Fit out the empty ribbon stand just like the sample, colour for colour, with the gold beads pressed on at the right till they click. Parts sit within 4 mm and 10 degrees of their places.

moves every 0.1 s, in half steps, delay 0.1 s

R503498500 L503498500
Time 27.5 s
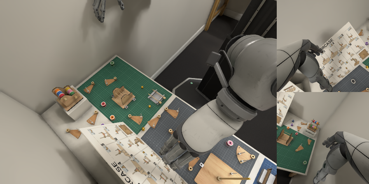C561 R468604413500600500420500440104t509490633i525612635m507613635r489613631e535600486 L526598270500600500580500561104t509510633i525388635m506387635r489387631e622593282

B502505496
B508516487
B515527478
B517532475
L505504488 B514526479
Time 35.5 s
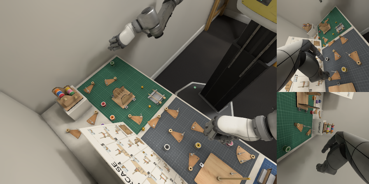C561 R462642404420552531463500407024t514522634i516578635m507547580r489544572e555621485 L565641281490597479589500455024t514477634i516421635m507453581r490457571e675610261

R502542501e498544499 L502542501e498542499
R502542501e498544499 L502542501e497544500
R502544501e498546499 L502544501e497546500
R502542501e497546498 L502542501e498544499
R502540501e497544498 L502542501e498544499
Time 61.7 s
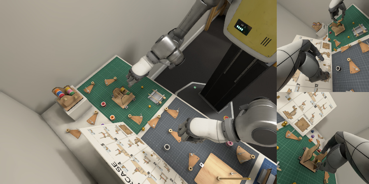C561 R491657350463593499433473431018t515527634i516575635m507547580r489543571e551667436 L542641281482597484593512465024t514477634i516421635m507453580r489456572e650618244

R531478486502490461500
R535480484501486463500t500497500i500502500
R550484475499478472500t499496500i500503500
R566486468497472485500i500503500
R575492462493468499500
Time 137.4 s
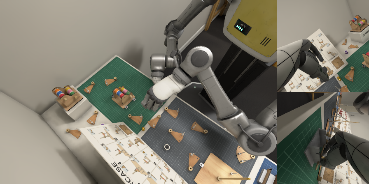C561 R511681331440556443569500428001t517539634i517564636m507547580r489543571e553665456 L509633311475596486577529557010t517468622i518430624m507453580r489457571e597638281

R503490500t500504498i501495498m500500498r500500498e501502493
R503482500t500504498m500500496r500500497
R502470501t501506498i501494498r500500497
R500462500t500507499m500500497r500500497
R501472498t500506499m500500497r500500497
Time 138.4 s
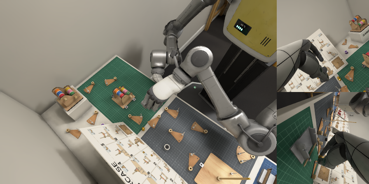C561 R511674331440556443569500428000t517540634i517563635m507547573r489544564e552664456 L509633311475596486577529557010t517468622i518430624m507453580r489457571e597638281

R481458508495504486500t500504499
R469434514493508479500t500503499m500500501r500500501e467484500
R458420518490510474500i501496499e462480501
R453422522488512470500t500503499r500499502e462478503
R451436520487512467500t500503499i500497499m500500501
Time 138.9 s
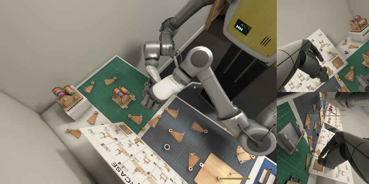C561 R503660335446561442563485424000t517539634i517564635m507547574r489545565e546661456 L509633311475596486577529557010t517468622i518430624m507453580r489457571e597638281

R453456522486514466500t500503499
R454474520486514466500t500503499m500500501
R457490520487514465500t500503499
R455496518486514466500t500503499m500500501r500500501
R457498520486514466500t500503499
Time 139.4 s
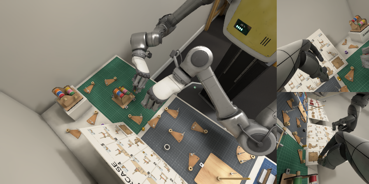C561 R492653340459569440545458421000t517539634i517564635m507547575r489544566e541657459 L509633311475596486577529557010t517468622i518430624m507453580r489457571e597638281

R457498520486514466500t500503499e502502497
R458498518486514466500
R458498518486514466500
R458498518486514466500
R460498519487514467500
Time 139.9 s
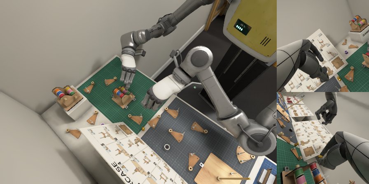C561 R481653345474571435519438424000t517539634i517564635m507547575r489544567e541658459 L509633311475596486577529557010t517468622i518430624m507453580r489457571e597638281

R458498518487514467500
R458498518486514466500
R458498518487514465500
R458498521487514465500
R458498521486514466500
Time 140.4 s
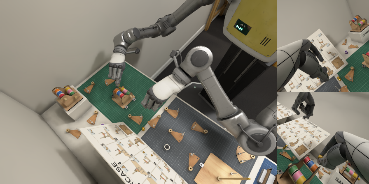C561 R470653349488569429489428432000t517539634i517564635m507547575r489544567e541658458 L509633311475596486577529557010t517468622i518430624m507453580r489457571e597638281

R460502519486514466500
R461506518487514467500
R465514516489514469500
R481534508491510475500t499503500
R497552500494508485500t499503500
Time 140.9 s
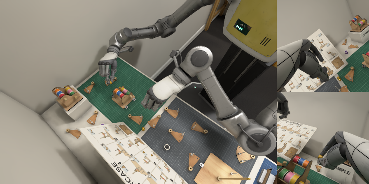C561 R460655354498562422460428443000t517539634i517564635m507547575r489544567e540658456 L509633311475596486577529557010t517468622i518430624m507453580r489457571e597638281

R506552495t499503499
R512538491t499504499
R509518495t499504499
Rt499503499 L504500501t500502500i500499500
R503498500500500500500t499503499 L510514510503498500500
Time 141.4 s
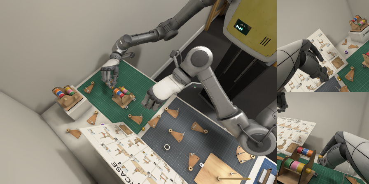C561 R461665353499561421456429446000t517539635i517564635m507547575r489544567e544661453 L509633311475596486577529557010t517468622i518430624m507453580r489457571e597638281

Rt499503499 L517530521508496499500
Rt499503499 L525552532515492497500e519536525
Rt499503499 L534566541518490496500e527544531
Rt499503499 L537576547519488495500
Rt499503499 L539580551522488494500
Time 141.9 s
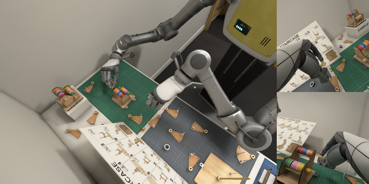C561 R461665353499561421456429446000t517539634i517564635m507547575r489544567e544661453 L515645319477597495575521563012t516469622i518429624m507453580r489457571e601645285

Rt499503499 L539582551522488494500
Rt499503499 L539580551521490496500e547550541
Rt499503499 L535570543518490496500e543540533
Rt499503499 L530560536515492497500e536532528
Rt499503499 L522544527512494497500
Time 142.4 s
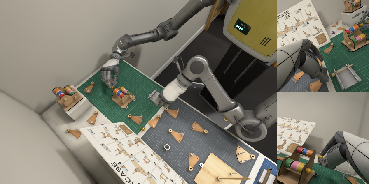C561 R461665353499561421456429446000t517539634i517564635m507547575r489544567e544661453 L524665332481598510568505573012t516469622i518429624m507453580r489457571e612658297

Rt499503499 L518532519510496497500
Rt499503499 L510516510
Rt499503499
Rt499503499 L503498500
Rt499503499
Rt499503500 L501500498t500499500i500502500
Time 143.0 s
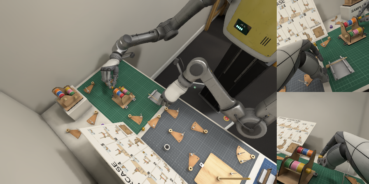C561 R461665353499561421456429446000t517539634i517564635m507547575r489544567e544661453 L526671335482597515567500574012t516469622i518429624m507453580r489457571e617662301

Rt499503500 L498514493i500502499
Rt499504499 L491530488502502501500t500496499i500504498m500500498r500500498
Rt499504499 L493536489t500498500i500501500m500500501r500500501
Rt499503499 L495532496t500498500i500502500m499500500r501500500
Rt499503499 L499526502t500500501i500500501m500500501r500500501
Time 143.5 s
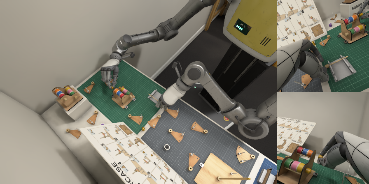C561 R461665353499561421456429446000t517539635i517564635m507547575r489544567e544661453 L525675334482597516567500574008t517467622i518432623m507453579r489457570e619662300

Rt499503499 L499520502e504500495
Rt499503499 L501514498m500500501
Rt499503499 L501508498
Rt499503499
Rt499503499
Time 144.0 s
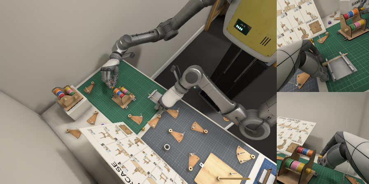C561 R461665353499561421456429446000t517539634i517564635m507547575r489544567e544661453 L524681334482597516567500574008t517467622i518432624m507453580r489457571e620663299

Rt499503499 Lt500498500i500502500
Rt499503499 Lt501495500i500505500
Rt499504499 Lt501495500
Rt499504499 Lt501495500i501505500
Rt499503499 Lt500499500i501505500
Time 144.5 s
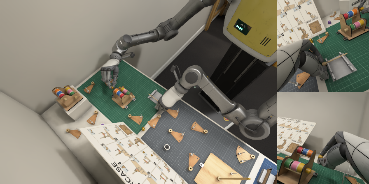C561 R461665353499561421456429446000t517539634i517564635m507547575r489544567e544661453 L524681334482597516567500574002t517463623i518436624m507453580r489457571e620663299

Rt499503499 Li501505500
Rt499503499 L503498500t501497499i500501499
Rt499503499 L503492500t501493498i500504497m500500498r500500498
Rt499503499 L503482500m500500496r500500497
Rt499503499 L503472500r500500497
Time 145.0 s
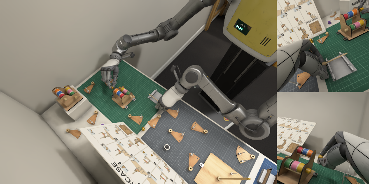C561 R461665353499561421456429446000t517539634i517564635m507547575r489544567e544661453 L524681334482597516567500574000t518462623i519438624m507453580r489457571e620663299

Rt499503499 L502468501m500500496r500500497
Rt499503499 L503478500m500500497r500500497
Rt499503499 Lm500500497
Rt499503499 Lm500500497r500499498
Rt499503499
Rt499503500 L498498499
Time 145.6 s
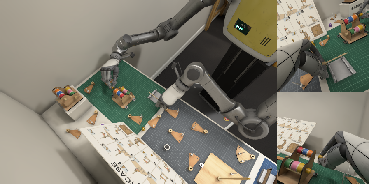C561 R461665353499561421456429446000t517539634i517564635m507547575r489544567e544661453 L524676334482597516567500574000t518461623i519438624m507453573r489456565e618662300

Rt499503500 L485490491501500498500
Rt499504499 L468482480502498497500
Rt499504499 L446472468505498494500e445460473
Rt499503499 L431466462509500492500e424430441
Rt499503499 L420458453509498492500e418418436
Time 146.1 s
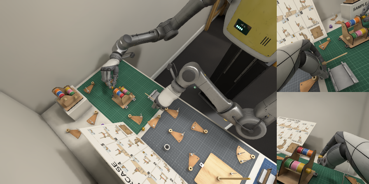C561 R461665353499561421456429446000t517539634i517564635m507547575r489544567e544661453 L518673331485597518567497574000t518461623i519437624m507453572r489456565e612659298

Rt499503499 L418458452509498492500e424418451
Rt499503499 L427466461509498492500e434426464
Rt499503499 L438480469506500495500e449444481
Rt499503499 L458500485504500498500e470472499
Rt499503499 L477512497
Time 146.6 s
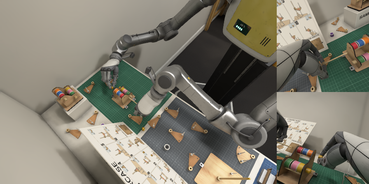C561 R461665353499561421456429446000t517539634i517564635m507547575r489544567e544661453 L498665321492597525565486574000t518461623i519437624m507453572r489456565e594640287

Rt499504499 L492512504t500496498m500499500r500499499
Rt499504499
Rt499503499 L503500500
Rt499503499
Rt499503499
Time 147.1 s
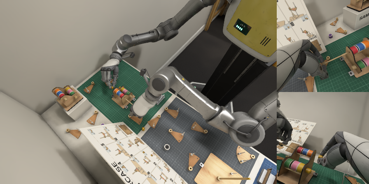C561 R461665353499561421456429446000t517539634i517564635m507547575r489544567e544661453 L495667321492596525565486574000t518461622i519438624m507452572r489455564e593639288

Rt499503499
Rt499503499 L502498501502500501500
Rt499503499 L500498503504500501500e496492492
Rt499503499 L499498504e494486488
Rt499503499 L499498504502500501500t500496499e493482487
Rt499504499 L496498505e493486492
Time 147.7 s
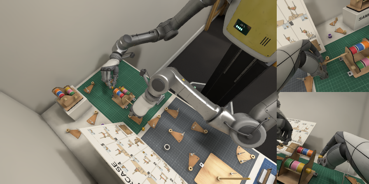C561 R461665353499561421456429446000t517539634i517564635m507547575r489544567e544661453 L494668322492596527565485574000t518461622i519438624m507452572r489455564e592638287

Rt499504499 L496496505
Rt499503499 L499498504
Rt499503499 L500498503
Rt499503499
Rt499503499
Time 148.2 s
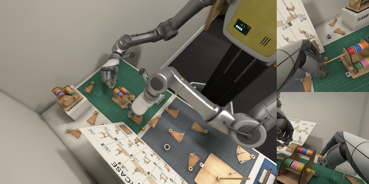C561 R461665353499561421456429446000t517539634i517564635m507547575r489544567e544661453 L493667323492596527565485574000t518461622i519438624m507452572r489455564e591636286

Rt499503499 Lt500496499
Rt499503499 L500498503t500494498i501506497m500500499r500500499
Rt499503500 L495498506t499494498m500499498r500500498
Rt499503500 L486496515t499494498m500499497r500499498
Rt499504499 L478496521t499494498r500499498
Rt499504499 L472496526t499494498m500500498
Rt499504499 L467498530t499494498
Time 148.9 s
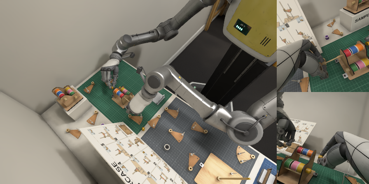C561 R461665353499561421456429446000t517539635i517564635m507547575r489544567e544661453 L490667325492596527566485574000t518461622i519438623m507451569r489454561e588635289

Rt499503499 L469498529t499494499r500500499
Rt499503499 L476496524t499494499
Rt499503499 L485496516t499494498
Rt499503499 L491498508t499494498
Rt499503499 L495498506t499494498
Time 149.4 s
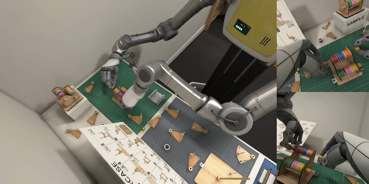C561 R461665353499561421456429446000t517539635i517564635m507547575r489544567e544661453 L483667332492596527565484574000t518461623i519438623m507452568r489454560e582632296

Rt499503499 L496498505t499494498
Rt499504499 L498498503t499494498
Rt499504499 Lt499494498
Rt499503499 Lt499494498
Rt499503499 Lt499494498
